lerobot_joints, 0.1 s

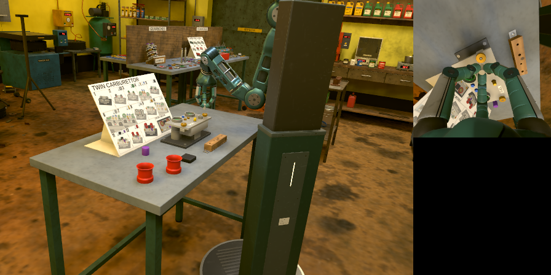R joints -57 4 129 -40 -110 -134, 298 213 155, 0 -1 -100, -98 19 0, 8, tips 0 -12 152, 10 6 153, -11 6 152. Torso joints 816. Base. Camera -1128 691 545, 89 -31 -35, -30 -95 7
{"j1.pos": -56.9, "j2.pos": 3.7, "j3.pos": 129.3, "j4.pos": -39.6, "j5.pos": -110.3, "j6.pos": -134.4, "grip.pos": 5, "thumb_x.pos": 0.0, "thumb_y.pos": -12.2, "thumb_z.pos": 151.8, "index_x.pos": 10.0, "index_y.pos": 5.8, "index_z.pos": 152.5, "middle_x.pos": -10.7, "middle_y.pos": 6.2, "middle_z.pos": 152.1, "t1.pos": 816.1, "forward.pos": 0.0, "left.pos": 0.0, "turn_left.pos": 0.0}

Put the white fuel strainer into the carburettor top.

{"j1.pos": -61.7, "j2.pos": 3.1, "j3.pos": 129.0, "j4.pos": -37.7, "j5.pos": -108.7, "j6.pos": -134.6, "grip.pos": 0, "thumb_x.pos": 0.0, "thumb_y.pos": -4.5, "thumb_z.pos": 148.2, "index_x.pos": -1.9, "index_y.pos": -0.6, "index_z.pos": 145.3, "middle_x.pos": 1.3, "middle_y.pos": -0.2, "middle_z.pos": 145.1, "t1.pos": 816.1, "forward.pos": -0.1, "left.pos": 0.0, "turn_left.pos": 0.0}
